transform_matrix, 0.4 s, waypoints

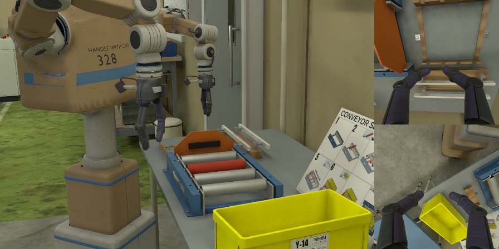R 386 -291 296, 0 0 -100, -8 100 0, 50, tips 0 -34 146, 0 33 146. L 160 485 180, 4 -5 -100, -63 77 -7, 24, tips 0 20 146, 0 -20 146. Base. Camera 983 -1246 613, -45 86 -24, 89 46 -3
right matrix: -0.996 -0.085 -0.001 0.386 -0.085 0.996 0.000 -0.291 0.001 0.000 -1.000 0.296; gripper: 0.050; thumb: 0.000 -0.034 0.146; index: 0.000 0.033 0.146
left matrix: -0.773 -0.633 0.041 0.160 -0.635 0.771 -0.052 0.485 0.001 -0.066 -0.998 0.180; gripper: 0.024; thumb: 0.000 0.020 0.146; index: 0.000 -0.020 0.146
base: 0.000 0.000 0.000

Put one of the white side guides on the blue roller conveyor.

right matrix: -0.996 -0.085 0.000 0.386 -0.085 0.996 0.002 -0.291 0.000 0.002 -1.000 0.296
left matrix: -0.773 -0.633 0.041 0.160 -0.635 0.771 -0.050 0.485 0.000 -0.065 -0.998 0.180
base: -0.022 0.055 -0.003
